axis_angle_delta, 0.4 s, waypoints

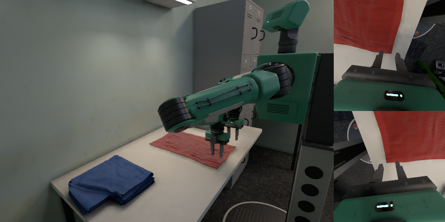R 273 -24 77, -5 0 -100, 100 -6 -5, 36. L 286 215 77, -4 0 -100, -100 5 4, 36. Base. Camera 0 1029 572, 57 -77 -29, -81 -58 -4

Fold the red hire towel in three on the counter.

right position: 0.4 0.0 0.3
left position: 0.4 0.0 0.3; rotation: -0.51 0.86 -0.03 0.6
base: 0.0 0.0 0.0
